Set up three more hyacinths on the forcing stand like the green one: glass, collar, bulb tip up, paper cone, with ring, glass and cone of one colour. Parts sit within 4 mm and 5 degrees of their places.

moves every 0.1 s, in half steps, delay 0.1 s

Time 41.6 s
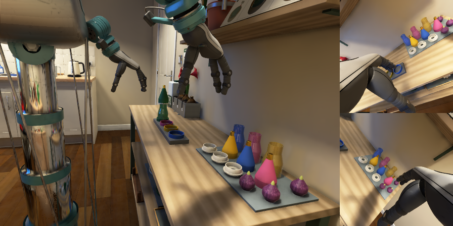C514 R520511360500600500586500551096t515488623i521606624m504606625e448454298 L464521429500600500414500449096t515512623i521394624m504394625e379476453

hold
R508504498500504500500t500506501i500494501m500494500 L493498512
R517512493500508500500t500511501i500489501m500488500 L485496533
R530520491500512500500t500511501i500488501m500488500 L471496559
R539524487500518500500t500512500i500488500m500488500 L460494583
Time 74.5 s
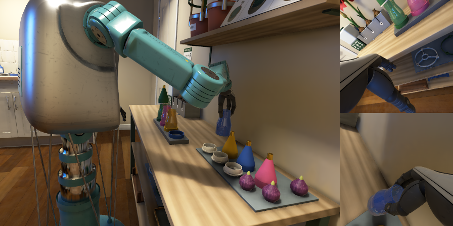C514 R562548466500600500574499567041t515518624i522573625m504574625e522511380 L420586540500600500423500436096t515512623i521394624m504394625e331521515

R397488533500492500500
R396492531499492502500
R396494531499492502500
R397494533499494502500
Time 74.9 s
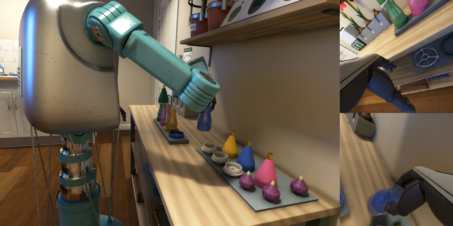C514 R540546472501600500570500571041t515518624i522573625m504574625e521515384 L420586540500600500423500436096t515512623i521394624m504394625e331521515

R397496533502494501500
R401502531502492501500
R409508527500492500500
R430514520
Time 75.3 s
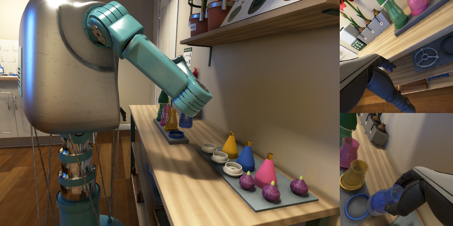C514 R520547479501600501567499574041t515518624i522573625m504574625e517521392 L420586540500600500423500436096t515512623i521394624m504394625e331521515

R455520513499496502500
R477518507
hold
R497502500
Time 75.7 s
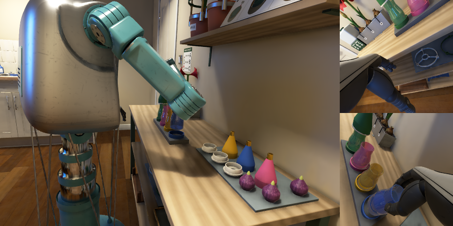C514 R513550481500600500566500575041t515518624i522573625m505574625e515524394 L420586540500600500423500436096t515512623i521394624m504394625e331521515

hold
hold
R501518498
R503534500e495504486
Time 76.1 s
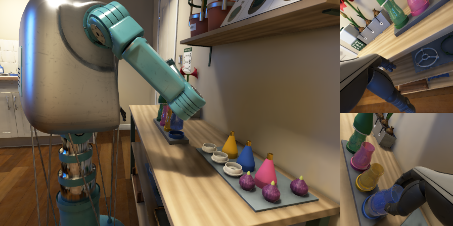C514 R513551481500600500566500576041t515518624i522573625m505574625e514525394 L420586540500600500423500436096t515512623i521394624m504394625e331521515

R503538500e494504488
R502532501e494506491
R500528500
R500522500
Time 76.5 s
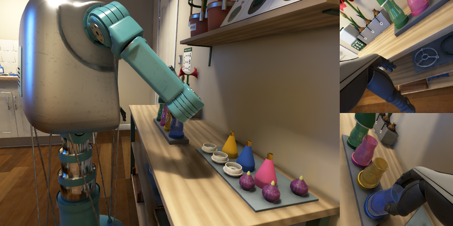C514 R514559481500600500566500576041t515518624i522573625m505574625e513526392 L420586540500600500423500436096t515512623i521394624m504394625e331521515

R498514499
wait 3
R500500500t501510498i499494499m500496499
Rt499500500i500499500m500499500
R500502500t500499500i500501500m500501500
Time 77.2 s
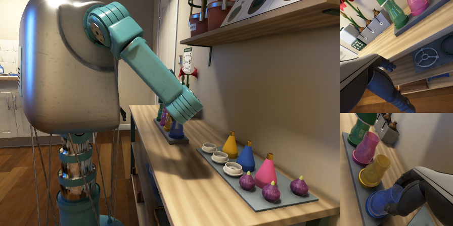C514 R513561481500600500566500576042t515516624i521574625m504574625e512526391 L420586540500600500423500436096t515512623i521394624m504394625e331521515

Rt500499500i500502500m500502500
Rt500499500i500502500m500503500
Rt500498500i500503500m500503500
Rt500492500i500508500m500508500
R500498500t500494500
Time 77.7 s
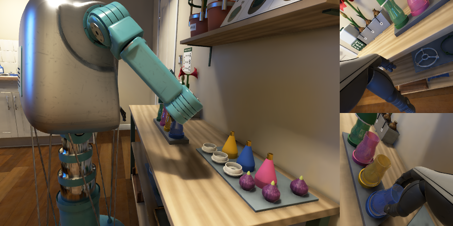C514 R513561481500600500566500576048t515514624i522577625m504578625e512526391 L420586540500600500423500436096t515512623i521394624m504394625e331521515

R500480500t500496500
R504462498i500502500m500502500
R515458486500502500500
R533468470500506500500i500502500m500502500
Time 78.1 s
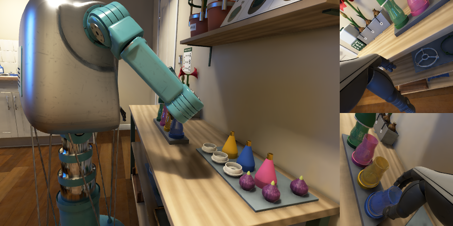C514 R514556480500600500566500575060t515509624i522583625m504584625e514525391 L420586540500600500423500436096t515512623i521394624m504394625e331521515

R553488450500508500500t500498500i500504500m500504500
R570508435500510500500m500503500
R574524428500510500500e507466415
R574536428500510500500
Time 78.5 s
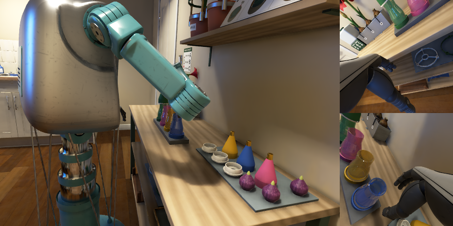C514 R526554469500600500570500571065t515507624i522587625m504587625e516519377 L420586540500600500423500436096t515512623i521394624m504394625e331521515

R573542430500510500500
R572546432500510500500
R568550436500510500500
R562554442500510500500
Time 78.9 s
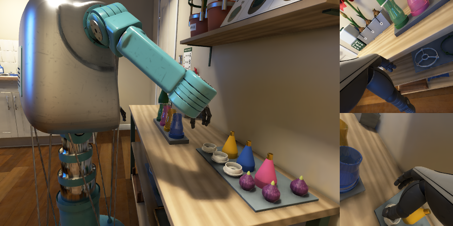C514 R541564454500600500575500566065t515507624i522587625m504587625e515513364 L420586540500600500423500436096t515512623i521394624m504394625e331521515

R544552458
R525544474500504497500
R508526489
R502510497500500500500
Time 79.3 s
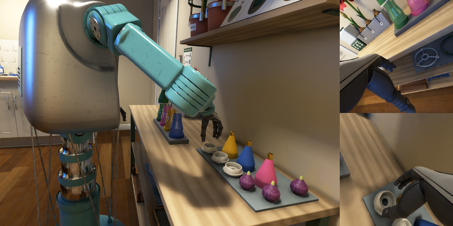C514 R549573447500600500578500563065t515507624i522587625m504587625e513513361 L420586540500600500423500436096t515512623i521394624m504394625e331521515

hold
hold
hold
R499516502
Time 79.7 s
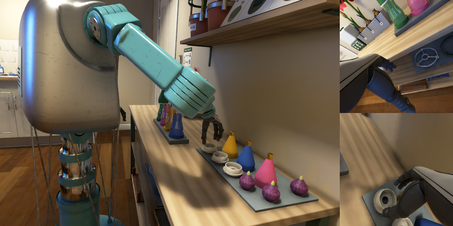C514 R549574446500600500578500563065t515507624i522587625m504587625e513513361 L420586540500600500423500436096t515512623i521394624m504394625e331521515

R499532502t500503500i499496500m500497500
R499536502t500506500i499494500m500495500
R500530500i500494500m500495500
R500518500t500505500i500495500m500495500
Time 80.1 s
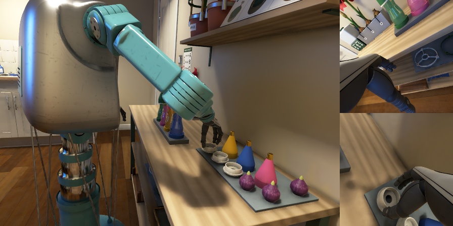C514 R549579447500600500578500563060t515509624i521584625m504585625e512515362 L420586540500600500423500436096t515512623i521394624m504394625e331521515

Rt500504500i500495500m500495500
Rt500499500i500499500m500495500
Rt501503500i500498500m499500500
Rt501509500i500496500m500499500
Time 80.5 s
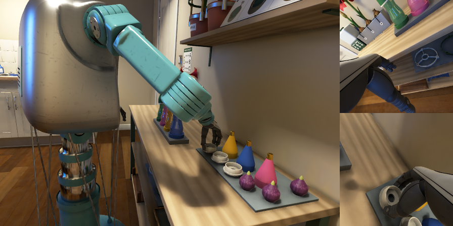C514 R549581447500600500578500563054t515511624i521580625m504580625e511516362 L420586540500600500423500436096t515512623i521394624m504394625e331521515

Rt501515498i500492499m500498499
hold
Rt500514498i500490499m500495499
Rm500494499
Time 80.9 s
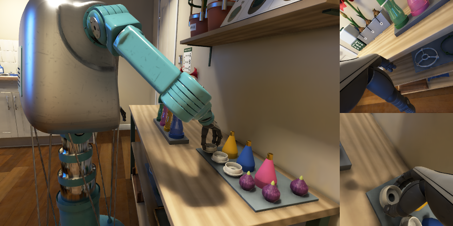C514 R549581447500600500578500563051t515514624i521580625m504581625e511516362 L420586540500600500423500436096t515512623i521394624m504394625e331521515

R500490500
R499470502
R494446515e517480501
R485426536500496500500
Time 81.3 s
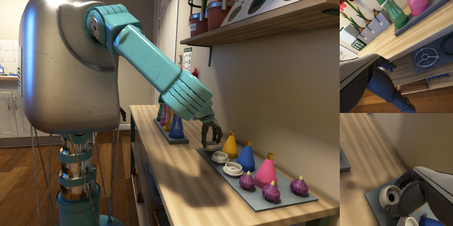C514 R549575448500600500578500563051t515514624i522579625m504580625e513514362 L420586540500600500423500436096t515512623i521394624m504394625e331521515

R476420555500494500500
R469424567500492500500
R465432576500490500500
R463440582500490500500
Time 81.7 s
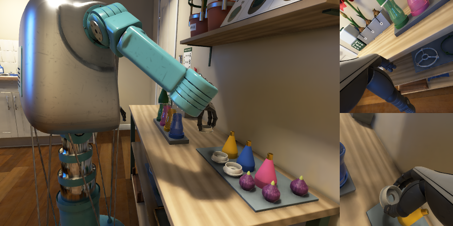C514 R543560461500600500574500567051t515514624i522579625m504580625e517515371 L420586540500600500423500436096t515512623i521394624m504394625e331521515

R459446584500490500500
R455452586500490500500
R451460588500490500500
R448466588500488500500
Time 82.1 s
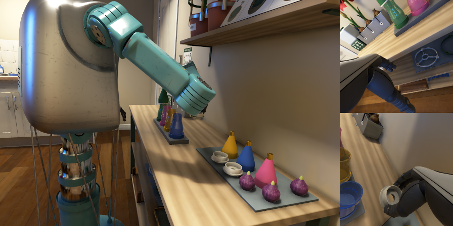C514 R533549479500600500569500572051t515514624i522579625m504580625e519518390 L420586540500600500423500436096t515512623i521394624m504394625e331521515

R445472589500488500500e500500593
R442478589500488500500e493496592
R441482588500488500500e485496592
R438486588502488501500
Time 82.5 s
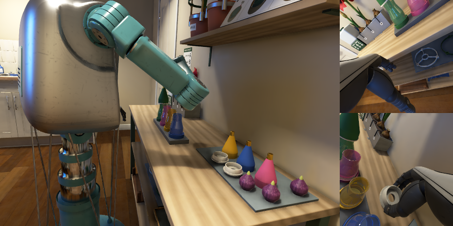C514 R521544498500600500562500578051t515514624i522579625m504580625e518518410 L420586540500600500423500436096t515512623i521394624m504394625e331521515

R436492587502490501500
R436494587500490500500
R437500586501488498500
R440506582503488500500
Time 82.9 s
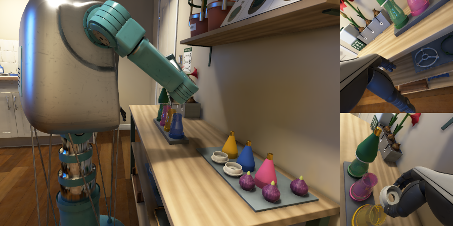C514 R508543516500600500556500583051t515514624i522579625m504580625e511517428 L420586540500600500423500436096t515512623i521394624m504394625e331521515

R451512568502492501500
R467520547500494500500
R483518525
R494510508
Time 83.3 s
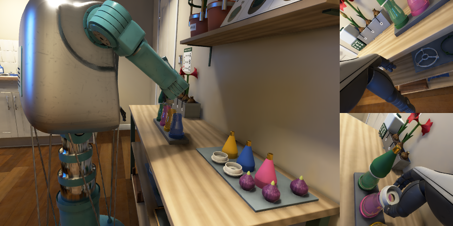C514 R500547527500600500552500586051t515514624i522579625m504580625e505516437 L420586540500600500423500436096t515512623i521394624m504394625e331521515

hold
hold
hold
R500510500
R499520502
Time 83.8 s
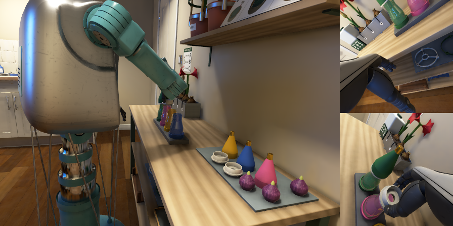C514 R500547527500600500552500586051t515514624i522579625m504580625e504517437 L420586540500600500423500436096t515512623i521394624m504394625e331521515

R500524500e501504496
R500520500
R501514498
hold
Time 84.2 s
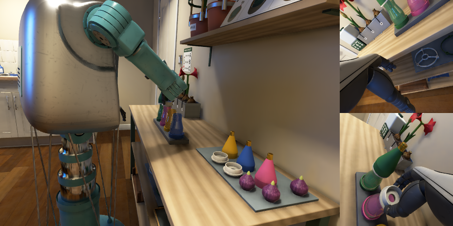C514 R500551528500600500552500586051t515514624i522579625m504580625e504517436 L420586540500600500423500436096t515512623i521394624m504394625e331521515

hold
R500502500t501510499i499493499m501496499
Rt500503500i500498500m500499500
Rt500499500i500501500m500501500
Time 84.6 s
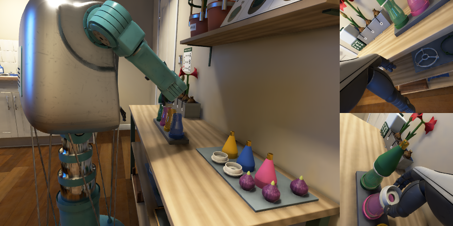C514 R500552528500600500552500586051t515513624i521579625m504580625e504517436 L420586540500600500423500436096t515512623i521394624m504394625e331521515

Rt500499500
Rt500499500i500502500m500502500
Rt500498500i500503500m500503500
Rt500494500i500506500m500506500
Ri500506500
R501486498t501496500
R502468494t501499500
